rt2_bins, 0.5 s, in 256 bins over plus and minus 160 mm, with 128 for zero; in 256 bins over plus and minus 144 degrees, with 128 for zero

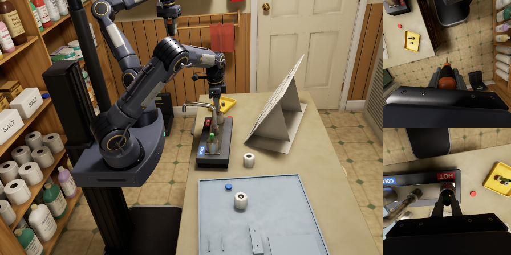R 413 146 139, 0 0 -100, 6 100 0, 17. L 189 491 381, 0 -1 -100, -94 34 -1, 29. Base. Camera 489 -1052 867, -14 81 -57, 99 10 -10

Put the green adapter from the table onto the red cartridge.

0 128 129 120 128 128 128 254 128 128 128 128 128 128 255 128 128 128
